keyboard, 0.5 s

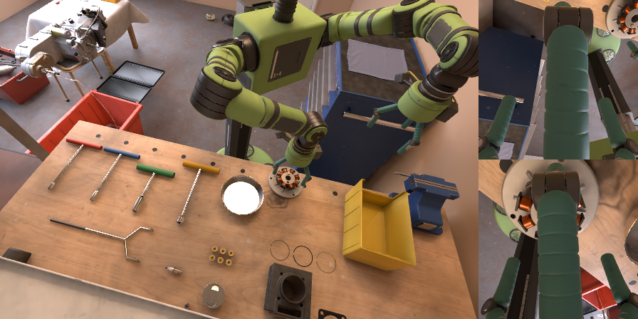R 233 668 397, 1 100 -3, -41 -3 -91, 102. L 442 440 391, 0 100 0, -85 0 -53, 102. Camera 760, 7 83 55, 100 -8 0

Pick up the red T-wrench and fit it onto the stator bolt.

R> a21 r27 s108 k18 q2 l5
